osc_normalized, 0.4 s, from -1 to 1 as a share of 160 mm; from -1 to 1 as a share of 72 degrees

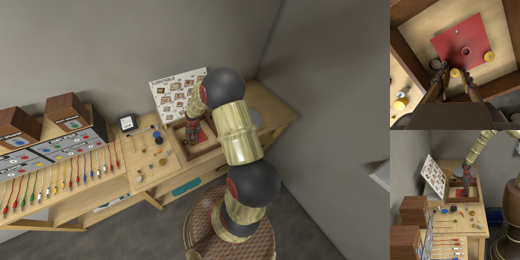R 525 -41 62, -1 -1 -100, -37 -93 1, 31. Base. Camera 45 161 899, 54 -24 -80, -41 -91 0

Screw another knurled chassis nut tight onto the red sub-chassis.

[0.001, 0.002, 0.001, 0.002, 0.001, 0.403, 0.53, 0.000, 0.000, 0.000]
